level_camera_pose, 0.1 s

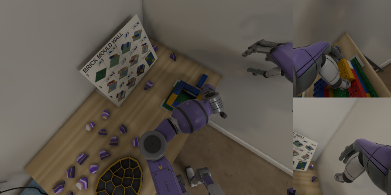R 322 370 258, -25 81 52, -35 -58 74, 39, tips 15 20 124, 24 74 125, 6 74 126, -10 40 66. L 288 707 269, -17 98 12, -56 0 -83, 57, tips 14 -8 124, 23 -80 125, 5 -80 125, -10 -43 56. Base. Camera 769, -2 94 35, 100 2 0
R580592315475581552465442574039t500500500i500500500m500500500r500500500 L572677317483598512444500417057t500500500i500500500m500500500r500500500 B500500500

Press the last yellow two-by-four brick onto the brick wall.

R580593315475582552465442574039i500501500 L571679317482598510444499417042t503462492i500521497m500519495
